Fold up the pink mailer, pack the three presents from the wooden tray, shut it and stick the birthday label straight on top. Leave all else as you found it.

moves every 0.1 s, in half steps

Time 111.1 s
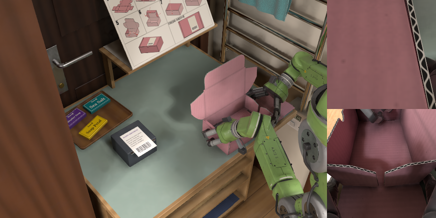C545 R575777519429550449442500581126t518418641i518582642m482578644r482421644e644719482 L533778495452570552422493437006t518517628i518495624m482496622r482517629e579736386

Rr500499499 L494494491517500479500t501491493i500515491m500514493r500474484
Rt500502501 L495494493519500479500t501492493i500513490m500514492r500476484
L495494495515500481500t501491493i500513490m500516490
L495492495512500486500t501490493i500514489m500517488r500475483
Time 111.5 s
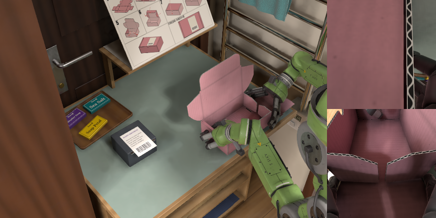C545 R575777518430550449442500581126t518419643i518582642m482578644r482420643e644719482 L532777494464570562422514438005t518518629i518496626m482494625r482516630e580735382

Ri500499501m500503499r500499500 L497492496505500493500
Rr500499500 L500494498496500503500m500518487
Rm500502499 L502494502493498507500t499489494
L502496500497498505500
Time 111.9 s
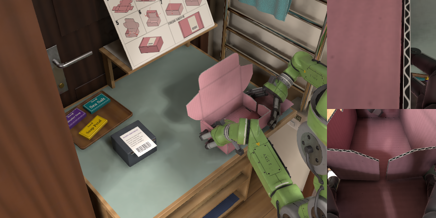C545 R575777518430550450442500581126t518419643i518582642m482581643r482419643e644719482 L532776494463570561422513438006t519518629i518496626m482494626r482516630e580735382

hold
hold
Ri500498500
L500500500498500502500t501494496i500511491m500514489r500479486
Ri500498500 L502502500492500510500t501497498i500508494m500511492r500482489
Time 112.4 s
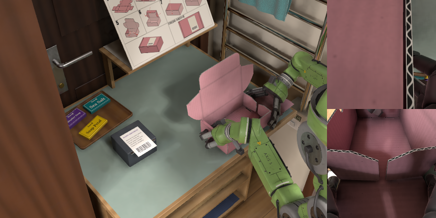C545 R575777518430550450442500581126t518419643i518581642m482581643r482419643e644719482 L532776494462570560422511438005t518517629i518496626m482494625r482516630e580735383

L504504499488500514500t500499499i500506496m500508494r500485491
L504508501490500514500t500501500i500503498m500506496r500488493
Ri500501500 L502514500492500512500t500502501i500501499m500504497r500490495
L502518498493500509500
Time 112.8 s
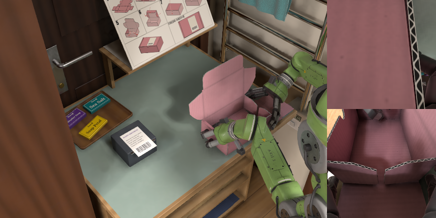C545 R575777518430550450442500581126t518418642i518580642m482581643r482419643e644719482 L532778494455570555422499438008t519519629i518495626m482495624r482516630e579735385

L502522498495500507500t500499499i500501500m500501502r500489495
Rt501501500 L501528496m500500502r500490495
Ri500499501 L501530496t500499498i500501500m500500502r500490496
Rt501501501 L501530496r500491497
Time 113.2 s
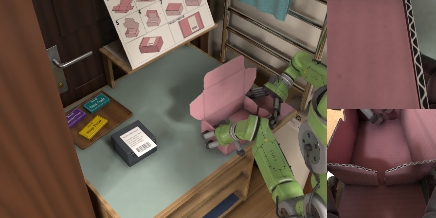C545 R575777518430550450442500581126t519419642i518582642m482581643r482419643e644719482 L532780494453570553422495437008t519518628i518494626m482494626r482516629e579736386

Rt500499500i500501500m500494503r500506503 L503532495498502500500t500501500i500501500
L501530496
Rr500506503 L501528496
Rm500496502r500501500
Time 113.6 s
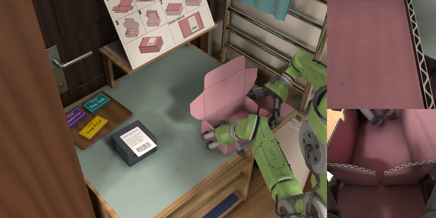C545 R575777518430550450442499581126t518417642i518583642m482577645r482422645e644719482 L532781494453572552423495437009t519519628i518494626m482494626r482516629e579736387

Ri500499500m500496502
hold
Rm500495501r500499500
Rt500506503i500493503m500494502r500504502
Rt500510504i500488505m500489503r500510504
Rt500513506i500483507m500485505r500517506
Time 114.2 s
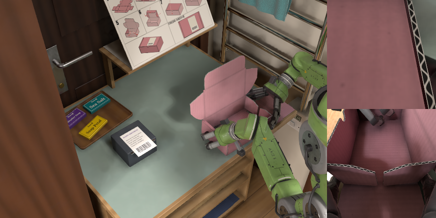C545 R575777518430550450442499581126t518418642i518579643m482573646r482422645e644719482 L532781494453572551422495437009t519519628i518494626m482494626r482516629e579736387

Ri500487505m500484505
Rt500510504i500491503
Ri500493503 L501522496
L501520496
L501514496
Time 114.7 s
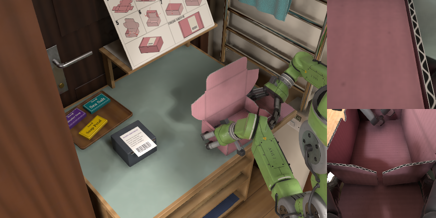C545 R576777518429550450442499581126t518421643i518576645m482572647r482424645e644719482 L532781494453572551423495437009t519519628i518494626m482494626r482516629e579736388

L501506496
L501502496
L501502496
hold
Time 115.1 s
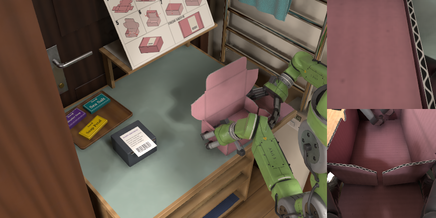C545 R575777518430550450441499581126t518421643i518575645m482572647r482424645e644719482 L532781494453572551423494437009t519519628i518494627m482494627r482516629e579736387

Rt501508503m500484504r500516505
Li500501500
hold
hold
hold
hold
hold
hold
hold
Ri500494502
hold
hold
hold
hold
hold
hold
hold
hold
hold
hold
Rt500507503i500495502r500517505
hold
hold
hold
hold
hold
hold
hold
hold
Rm500483505r500516505
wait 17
Rm500482504r500517505
hold
hold
hold
hold
hold
hold
hold
hold
hold
hold
Rm500481505
hold
hold
hold
hold
hold
hold
hold
hold
hold
hold
hold
hold
hold
hold
hold
L503502495
Rt501508504i500492503m500476506r500522506 L503494495t500499500i500502499m500502499r500490496
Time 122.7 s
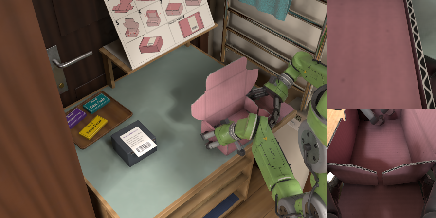C545 R575777518430550449441499581126t518422643i518575645m482572647r482424645e644719482 L532780494453572551423494437009t519519628i518494627m482494627r482516630e579736387

R495500497t501509504m500475506r500523506 L499488494
R477500482 L480488481i500503498
R458500467m500477505r500522506 L460492466r500490495
R448502458 L450496460
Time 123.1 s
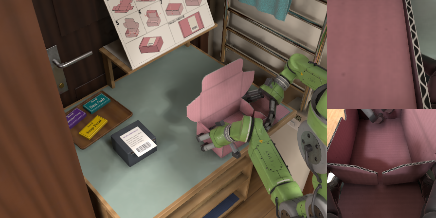C545 R569777514429550449441499581126t519422644i518575645m482571647r482425645e643720480 L526779490453572551423494437008t519518628i518494627m482494627r482516630e579735384

R448502458t500509503 L450498460
R457502465 L460496466
R469502475 L474498476
R485502486 L488506488
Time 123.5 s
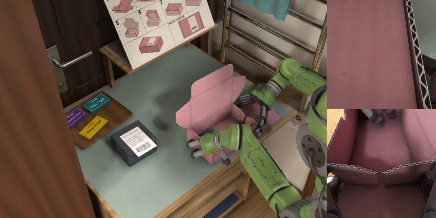C545 R561777508429550450441499581126t518423644i518575645m482571647r482425645e640721476 L518779484453572552422495437008t519518628i518495627m482494627r482516631e580735382

L497512494
L502508498
hold
hold
R499502492500500498500t500503502i500496502m500488504r500511504
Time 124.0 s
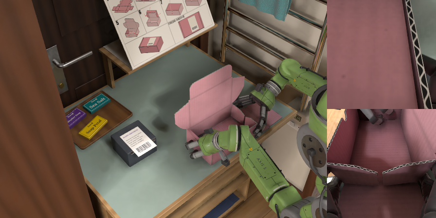C545 R561777508430550450441499581126t518423644i518575645m482571647r482425645e640721476 L518780484453572552422495437008t519518628i518494627m482494627r482516630e580735382

R498504490500498498500t500499500i500500501m500500501r500500501
R498506490i500501500m500501500r500499500
R501508494t500499500i500500501m500501500r500498500
R506508497t500499500i500500501m500500499r500498499
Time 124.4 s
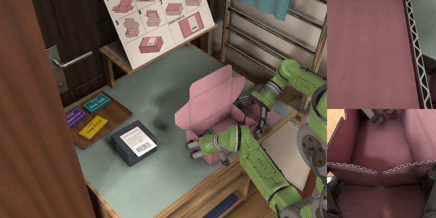C545 R561778508430550449441499581126t518420643i518580644m482575647r482422645e640721475 L518780484454572552422495437008t519518628i518494627m482494627r482516630e580735382

R511508502t500499500i500500501m500501499r500498499
R518506509t500495497i500505497m500508495r500494496
R525502516t500491493i500510492m500514491r500489492
R530498521505500493500t500487490i500514489m500521485r500484488
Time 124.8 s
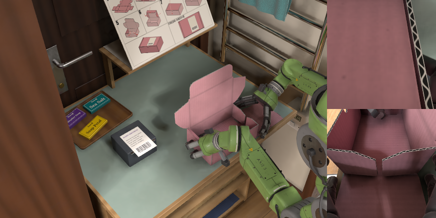C545 R565779510430550449441500581126t518415640i518583642m482581643r482417642e641721477 L518780484454571552422495438008t519518628i518494627m482494627r482515630e580735381

R532496523510500486500t500486488i500517488m500522485r500482487
R535490524513500482500t500488490i500515490r500485490
R541482525516500477500m500509495
R550470532528498463500 Lr500490495
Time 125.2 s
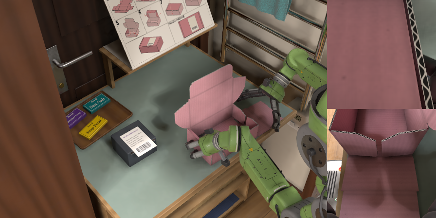C545 R574777516440566456441500581126t518400627i518601629m482602629r482399629e643719476 L518780484454571552422495438008t519518628i518494627m482494627r482515630e580735381

R557464537538498449500m500502499
R553468538541500444500
R547478535541500442500
R542488533543500442500
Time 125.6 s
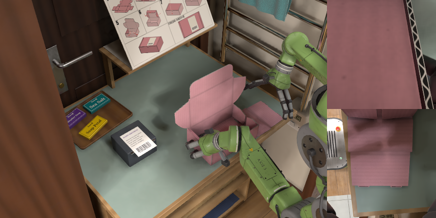C545 R585772524468592477441500581126t518400627i518602629m482603629r482398629e642714471 L518780484453571552422495438008t519518628i518494627m482493627r482515630e580735381

R538490532543500442500
R530494523534500451500
R521494517524498465500
R512498508515498481500
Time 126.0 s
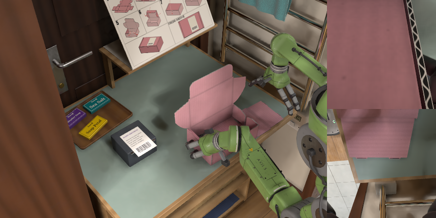C545 R593771531503600502441500580126t518400627i518602629m482603629r482398629e639713469 L518780484453571552422495438009t519518628i518494627m482493627r482515630e580735381

R504498501
hold
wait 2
Rt500501501i500499501m500498501r500502501
Rt500507507i500492507m500491507r500509507
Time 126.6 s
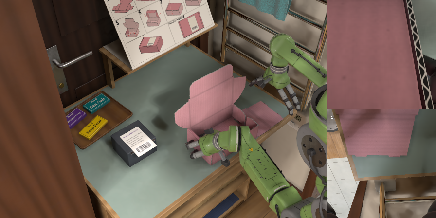C545 R594771531504600503440500580126t518400627i518602629m482602629r482398629e638713468 L518780484454571552422495438009t519518628i518494627m482493627r482515630e580735381

Rt500517514i500482513m500481513r500518513
Rt500523516i500475515m500476515r500524515
Rt500520513i500479512m500479512r500521512
hold
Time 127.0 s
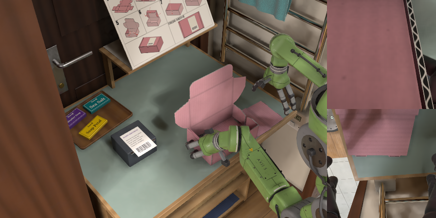C545 R594771531504600503440500580126t518421644i518580644m482580644r482420644e638713468 L518780484453571552422495438009t519518628i518494627m482493627r482515630e580735381

hold
hold
hold
hold
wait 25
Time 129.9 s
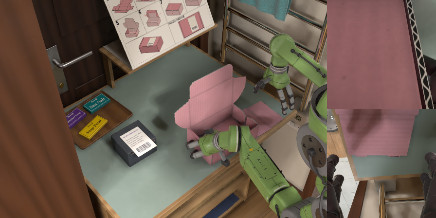C545 R594771531504600503440500580126t518427647i518574646m482574646r482426646e638713468 L518780484454571552422495438009t519518628i518494627m482493627r482515630e580735381

R507498493500504500500
R512502488500506500500e508510490 L501506496502500502500t500496498i500507496m500507496r500485492e503500495
R510522490e505508493 L499506496506500497500t500495497i500510494m500510494r500483490e503506495
R505542495 L499506494509500492500t500495497r500483489
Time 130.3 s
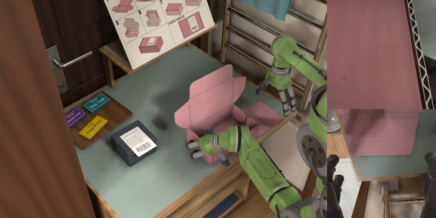C545 R595772530504600503443500582126t518427647i518574646m482574646r482426646e640714466 L518780484454571553422496437007t519517628i518494627m482493627r482515630e580736381

R500544498 L497504494508500490500
R500536498t500502499i500497500m500497500r500504500e500524500 L497504494509502492500e503498495
R500520498t500508499i500491500m500491500r500509500 L497504496508502497500r500483490
R500508498t500511500i500488500m500488500r500512500 L499504496
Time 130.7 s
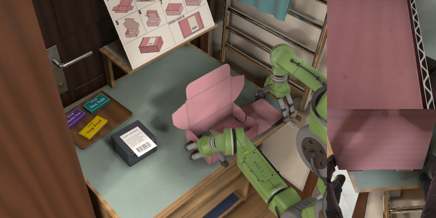C545 R595781529505600503443500582125t518429647i518570647m482570647r482430647e640718466 L517780484459572556422504438006t519517627i518495627m482493627r482515630e581736381

Rt500511500i500489500m500488500r500512500 L499504496504500499500
Rt500498500i500499500m500496500r500503500
Rt500505503i500487504m500491503r500509503
Rt500514504i500473504m500479503r500521503
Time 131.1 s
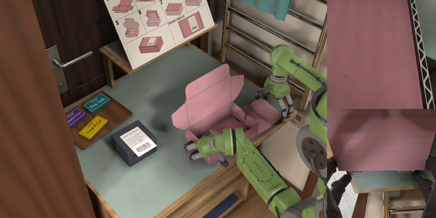C545 R595781529504600503443500582118t518432646i518566646m482560647r482440647e640718466 L517780483459572556422505437006t519517627i518495627m482493627r482514630e581735381

Rt500524504i500464503m500469502r500532502
Ri500466502r500525500 Lt500496498
R500496498t500530501i500461500m500486498r500515498
R497488496t500527502i500462500m500500499r500500499 L502506498500502502500
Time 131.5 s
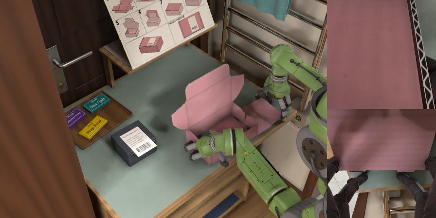C545 R595781529505600503443500582114t518434647i518564647m482532649r482469649e640718467 L517780483459572556422505437006t519517627i518495627m482493627r482515630e581736381

R493472495t500525502i500465501m500497499r500503499 L502506498499502506500
R488458490t500518502i500472502m500506500r500494500 L504506499495502509500m500510494
R481446485499500504500t500514503i500479503m500511501r500489501 L504508499494502511500
R475442482497500507500t500511503i500483503m500517501r500483501 L504508499494502511500
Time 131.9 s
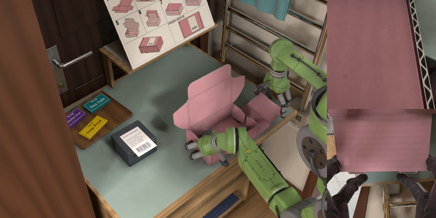C545 R593773528504600502443500582117t518433645i518566646m482536649r482465648e639714466 L517780484455571554422498437006t519517627i518495627m482494627r482515630e581736381

R468440477495500509500t500509503i500486503m500516500r500484500 L504506499
R465442474492498512500t500508502i500489502m500513499r500487499
R465450472492498514500t500507502i500491502m500510499r500490499 L504506497500500502500r500482489
R467462475492498514500t500505502i500491502m500503500r500497500
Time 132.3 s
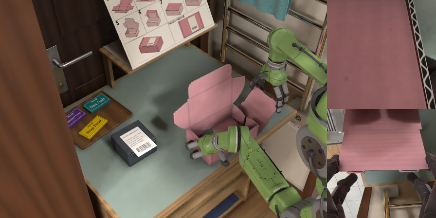C545 R585761522497600497444500583119t519432646i518567646m482553649r482448648e638708466 L517780484453571553422495437006t519517627i518495627m482494627r482515630e580736381

R479476483493498509500t500501501i500496501m500497500r500503500
R490488492497498507500t500499500i500500501m500495501r500505501
R497494496t500499499i500501500m500497500r500503500
Rt500498499i500501500m500500501r500500501
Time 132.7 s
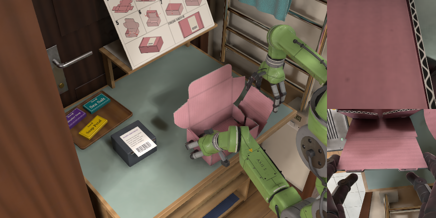C545 R582758520492600495444500583122t519431646i518568646m482550649r482450649e638707466 L518780484454571553422495438006t519517627i518495627m482494627r482515630e580736381

Rt500497499i500502500m500504500r500495500
Rt500510502i500495501m500506498r500495498
R504494501t500517501i500489500m500499497r500502497
R514492508503498495500t500520502i500486501m500496498
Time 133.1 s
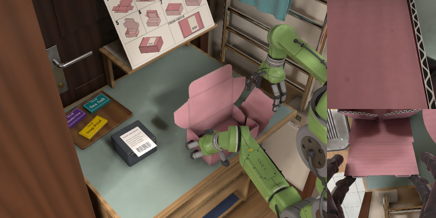C545 R582758520492600495443500582110t519438647i518564646m482553648r482448648e638707466 L518780484454572552422495438006t519517627i518495627m482494627r482515630e580736381

R532496521508498488500t500514500i500487500m500492499r500508499
R550504534513500482500t500508500i500487500m500496499r500505500
R560514540511500484500t500504500i500488500m500496500r500505500
R557522539508500488500t500504500i500495500m500497500
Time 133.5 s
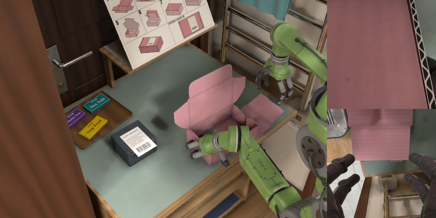C545 R592758527502600501442500582080t519452647i518548646m482547647r482455647e639707467 L518780484454571552422495438006t519517627i518495627m482494627r482515630e580736381

R546522529t500496500i500498500
R532518519t500502500i500490500m500488499r500511499 Lt499497499
R518510509t500499500i500498500m500499500r500501500
Rt500503500i500497500m500497500r500502500
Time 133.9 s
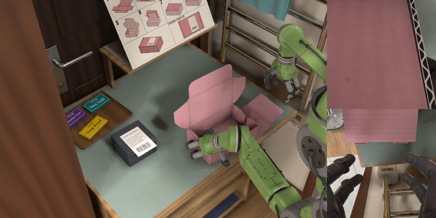C545 R599763532504600503442500582072t519453647i518541647m482539646r482461646e641710468 L518780484454571552422495438006t518517628i518495627m482494627r482515630e580736381

Rt500510499i500488499m500490499r500510499
R500500498t500502500i500502500m500503500r500496500
R502506498t500504500i500497500m500498500r500502500
R504532497t500497500i500508500m500508500r500491500
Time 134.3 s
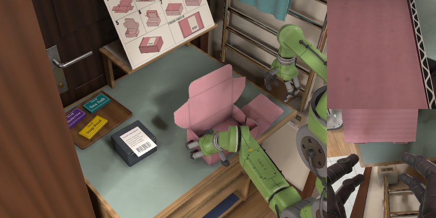C545 R599763532504600503443500582066t519457647i518539646m482539647r482461646e641710467 L518780484454572552422495438006t518517628i518495627m482494627r482515630e580736381

R505558495500502500500i500505500m500505500r500495500
R504558497
R499540496
R486514488
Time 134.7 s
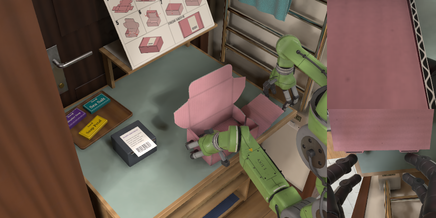C545 R600773532505600503443501582071t519456646i518543646m482543646r482457646e641715467 L518780484454572552422495438006t518517628i518495627m482494627r482515630e580736381

R474494480
R476480480
R480476481498500502500t500501500 L502504498
R482476481498500502500
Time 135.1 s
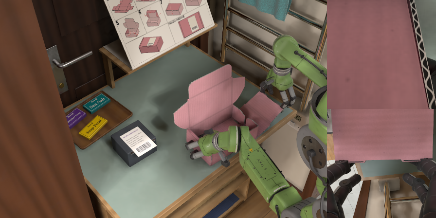C545 R596771529504600503443500582074t518455646i518545646m482544647r482456646e640713466 L518780483453571552422495437006t518517628i518495627m482494627r482515630e580736381

R482478481498496502500
R482488479496476503500i500498500
R482496479495452505500i500496498m500498496r500503496
R489498484495428507500i500497498m500492489r500508489
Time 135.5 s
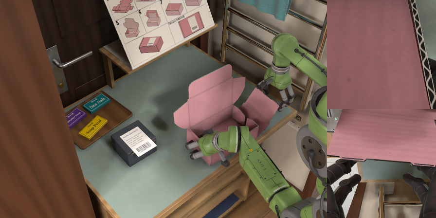C545 R592768525501600501430500571073t518456646i518545646m482543646r482457646e640712465 L518780483454571552422495437006t518517628i518495627m482494627r482515630e580736381

R494498491495414507500i500500501m500488485r500512485
R499500492495408509500t500504499i500494499m500493497r500506497
R501500494496406513500t500514496i500481495m500490503r500509503
R501502496499406516500t500522492i500470489m500484501r500516501
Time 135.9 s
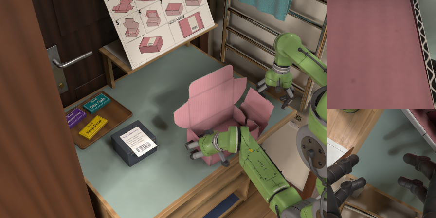C545 R591768523494600496401494513060t518461645i518537644m482532638r482467638e641715465 L518780484454571553422495438006t518517628i518495626m482494627r482515630e581736381

R500502498499408520500t500520493i500473490m500480496r500521496
R498500500506412525500t500512494i500485493m500485494r500516494
R492496499513424528500t500488499i500510493m500507494r500493494 Lt501496498
R467486487518458531500t500489495i500521494m500515496r500484496
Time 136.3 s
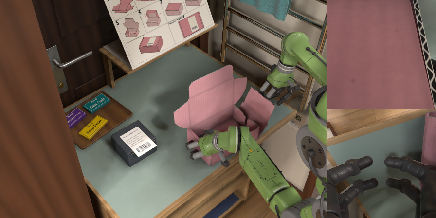C545 R589768523480598492415479451019t518478638i518514633m482515633r482485633e644719464 L518780484454571553422495438006t518517628i518495626m482494627r482515630e581736381

R441478474520492535500t500492493i500523494
R430474469521508537500t500499493m500509499
R430476471523512537500i500509498
R437480476523516537500i500505500
